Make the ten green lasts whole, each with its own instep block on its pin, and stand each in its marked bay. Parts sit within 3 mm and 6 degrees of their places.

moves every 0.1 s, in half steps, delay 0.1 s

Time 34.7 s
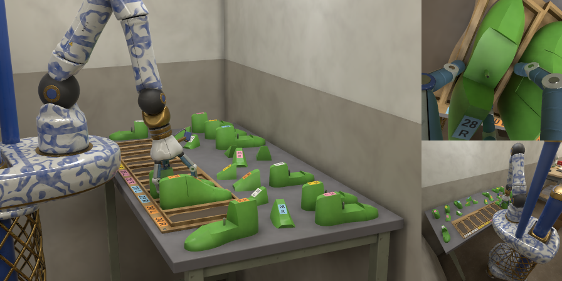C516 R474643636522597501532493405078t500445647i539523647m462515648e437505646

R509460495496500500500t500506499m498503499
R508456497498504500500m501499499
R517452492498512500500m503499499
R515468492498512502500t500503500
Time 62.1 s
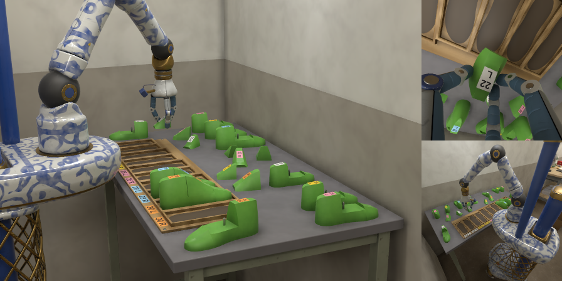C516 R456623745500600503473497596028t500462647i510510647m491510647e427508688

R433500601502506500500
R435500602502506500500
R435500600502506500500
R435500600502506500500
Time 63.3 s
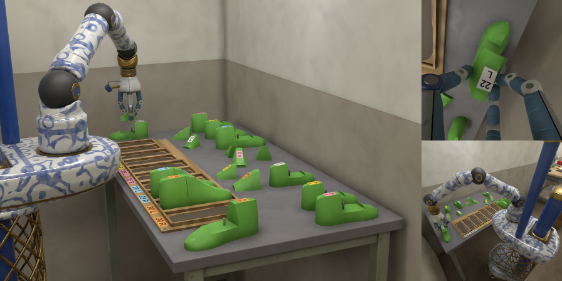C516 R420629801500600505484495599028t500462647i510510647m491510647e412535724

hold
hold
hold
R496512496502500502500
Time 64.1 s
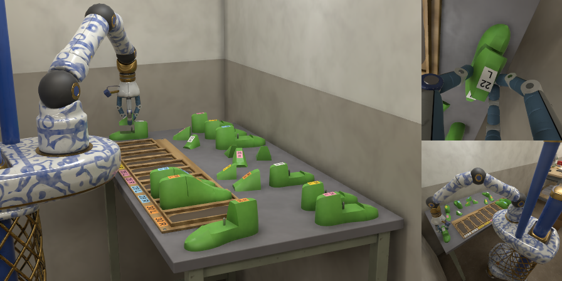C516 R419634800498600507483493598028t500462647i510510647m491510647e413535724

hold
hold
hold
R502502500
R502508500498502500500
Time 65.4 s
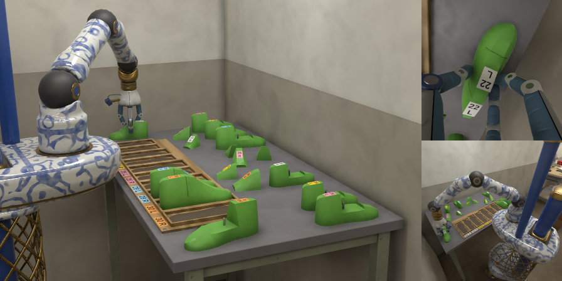C516 R420641800498600506484493598028t500462647i510510647m491510647e413539726

hold
hold
Rt500485501i504502500m496502500
hold
Rt500485501i504503500m496503500
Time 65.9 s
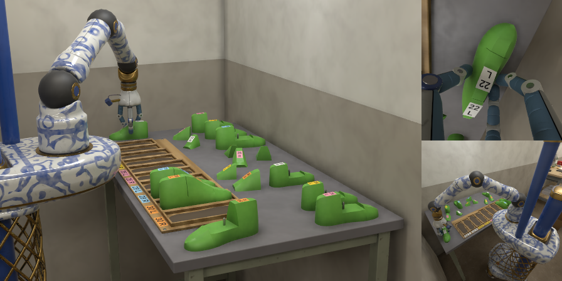C516 R420641800498600506484494598033t500456648i511510646m490510647e413539726

Rt500487499i504503500m495503500
Rt500494498i503501500m497501500
R500500500t500498499i503499500m497499500
Rt500502499m498498500
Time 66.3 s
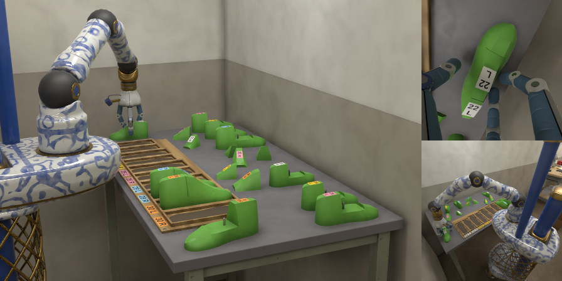C516 R420641800498600506484494598049t500442647i517512647m484512647e413539726

Rt500502500i502498500m498498500
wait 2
R501504506494500499500m498499500
R501510510488500499500m497499500
R501514508
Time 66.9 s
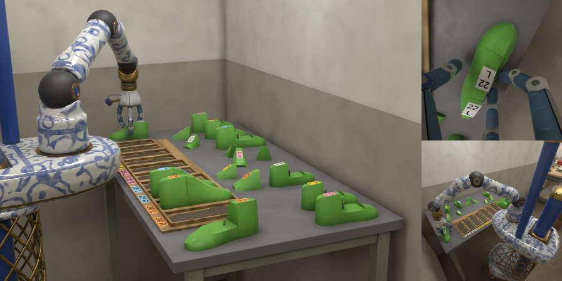C516 R420642800499600503484496599049t500444646i518510647m482510647e413543728

R500514502m499500500
R500508498500502500500m501500500
hold
hold
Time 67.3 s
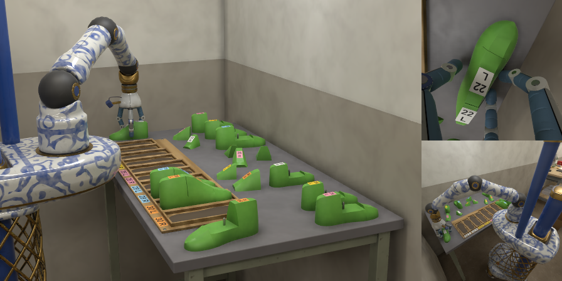C516 R420644801499600501485499599050t500444646i518510647m481510647e413545729

hold
Rt500515500
Rt500506503
Rt500513501
Rt500516498
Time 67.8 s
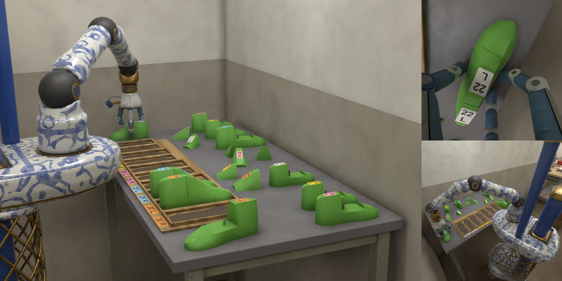C516 R420644801499600501485499599044t500452648i518510647m482510647e413545729

Rt500520496
Rt500520495
Rt500520494i501495499m500496499
Rt500519494i501490499m500492498
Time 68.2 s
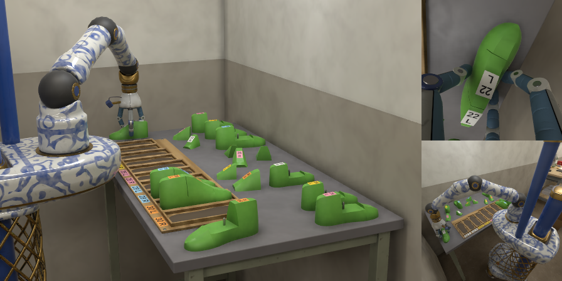C516 R420644801499600501485499599041t500461647i518515647m482515647e413545729

Ri498489498m502489497
Ri496488498m504488497
Ri496488497m505487496
hold
R500496498
R501470494500510500500
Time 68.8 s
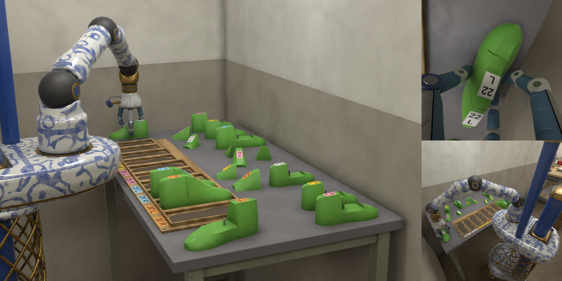C516 R420644801499600501485499599041t500462647i518515647m482515647e413545729

R501440490500522500500
R500426480500542498500
R501432470500562498500
R504458462500574500500
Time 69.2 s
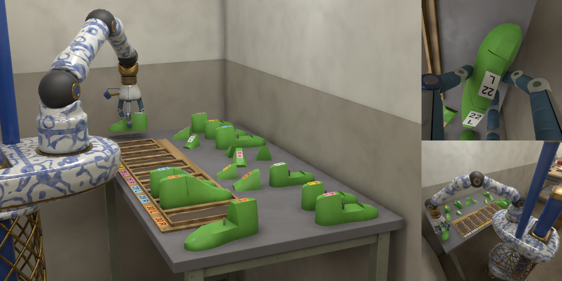C516 R420634799499600502502498600041t500462647i518515647m482515647e411537725

R506484458500582500500
R504496458500584500500
R504498458500586498500
R505498456500586498500
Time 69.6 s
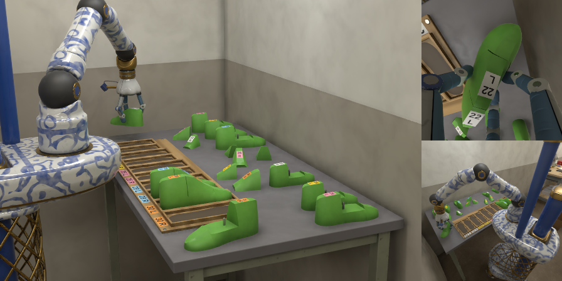C516 R421629789501600503564497577041t500462647i518515647m482515647e405525719

R505498456498584498500
R504496458498584498500
R504498458500586498500
R504498458500586498500
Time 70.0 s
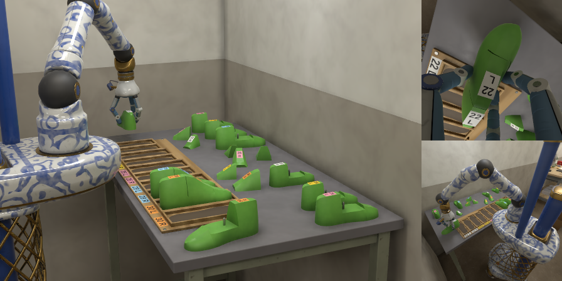C516 R422629781503600502595496531041t500462647i518515647m482515647e401522716

R504496458498586498500
R506498458498584498500
R506498458500584498500
R504496458500586498500
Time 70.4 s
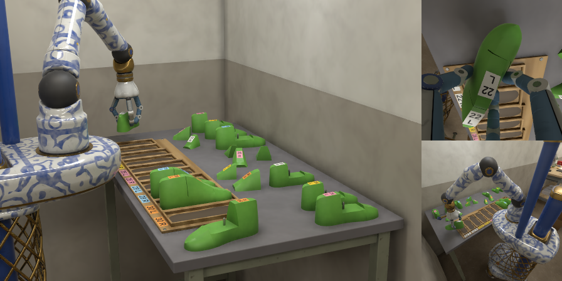C516 R423629771505600499592495461041t500462647i518515647m482515647e394518712

R504496458498584498500e471494493
R504498462498578500500e472496495
R504498466498570500500e480496496
R505498474498550498500
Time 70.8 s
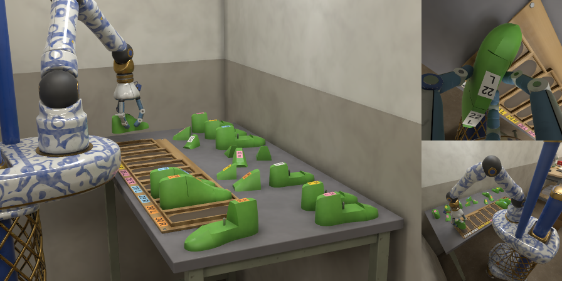C516 R424629763504600496558495419041t500462647i518515647m482515647e389516711

R502498484500530498500
R501498492500514500500
hold
hold
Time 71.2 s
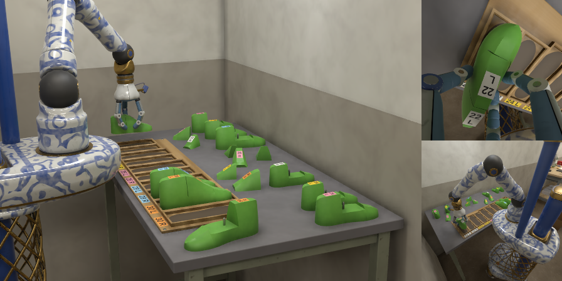C516 R425629759503600495534494406041t500462647i518515647m482515647e388516710

R500498500500500500500
R500504500
R500526500502500498500
R498550500
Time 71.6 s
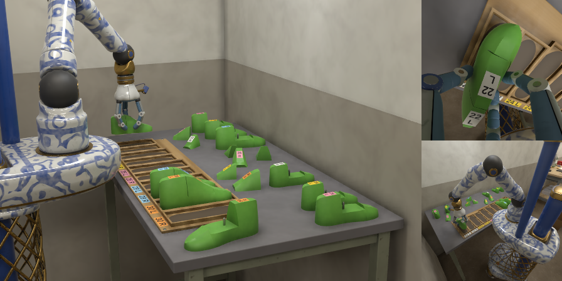C516 R425632759503600495534494406041t500462647i518515647m482515647e388517711

R498550498
R500538498
R500526500
R500518500
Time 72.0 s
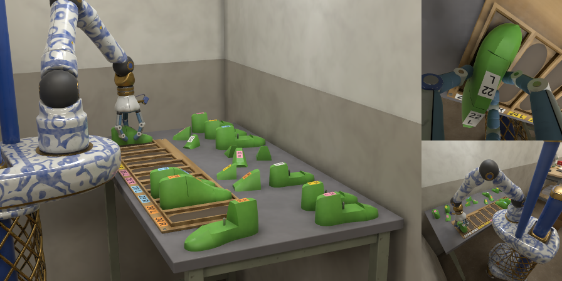C516 R425641759504600495534494406041t500462647i518515647m482515647e389521716

R502512500
R500508498
hold
R498500498500502500500
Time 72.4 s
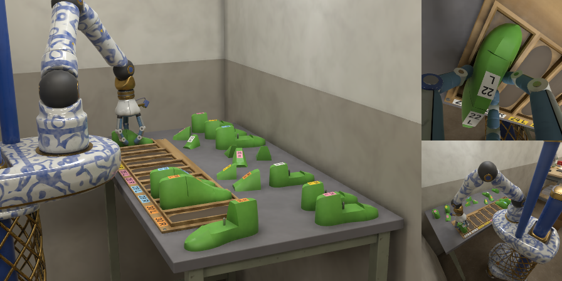C516 R425643759504600496534495406041t500462647i518515647m482515647e389522717

hold
hold
Rt500495500i506503500m494503500
Rt500487500i505503499m495503499
Rt500487500
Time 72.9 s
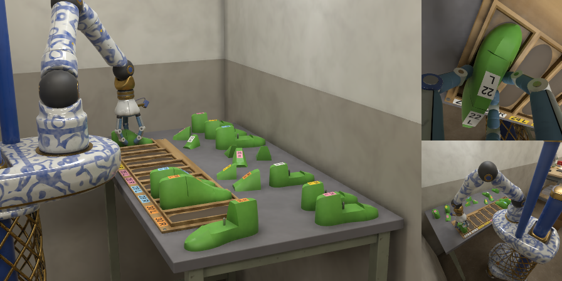C516 R425643759504600496533495406044t500459647i519516647m481516647e389522717

R502502500t500490499i506503499m494503499
Rt500501500i508503501m492503501
R500500500t500505500i507501501m493501501
Rt500506501i505499501m495500501
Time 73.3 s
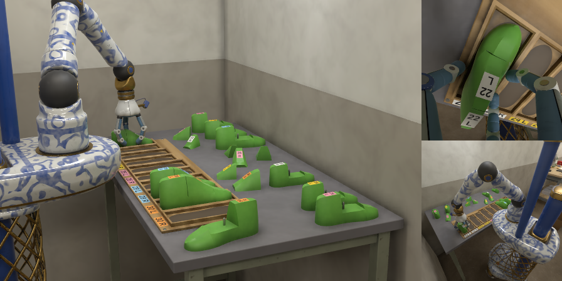C516 R425643759504600496533495406061t500448646i525519646m474519646e389522717

Rt500504500
Ri502499500
hold
Rm499499500
hold
R500494500
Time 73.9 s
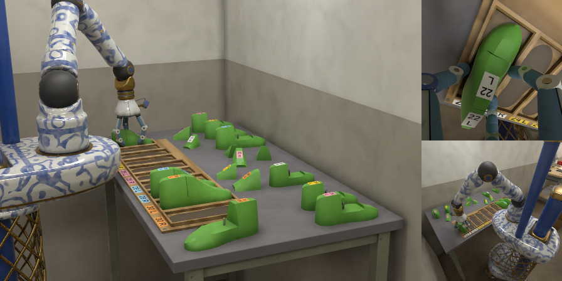C516 R425643759504600496533495406062t500455647i531518647m470518647e389522717

R504468500500498500500
R512440501500496500500
R534420502502490500500
R558418504502484500500
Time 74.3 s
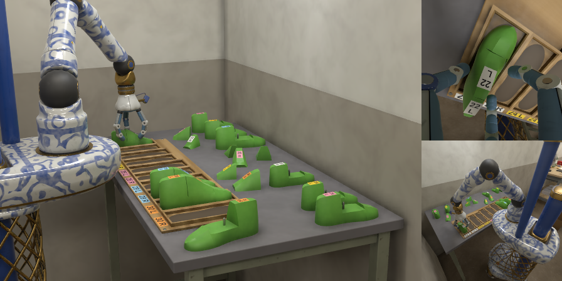C516 R426634759504600496535495407062t500455646i531518647m469517647e390517712

R588446505500476502500
R608478508500468502500
R620496509502464502500
R622500509502464502500
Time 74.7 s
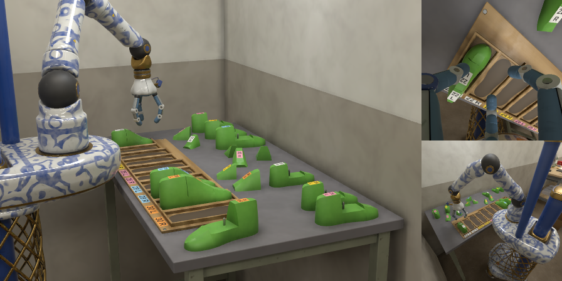C516 R443625760503600497550496414062t500455646i531518647m469517647e399516711

R622502509502466502500
R620502509504466502500
R610500508504468502500
R598500506502472502500
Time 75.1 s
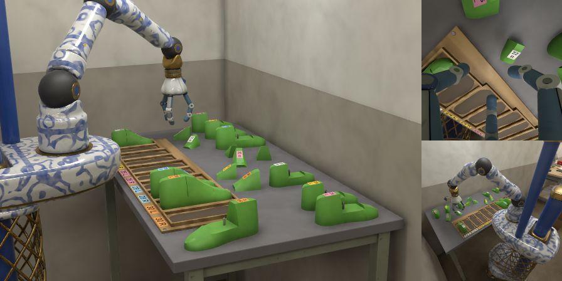C516 R472625762501600500573499432062t500455646i531518647m469517647e421526714

R572504504502478502500
R544504503502486500500
R520502500
R504500500
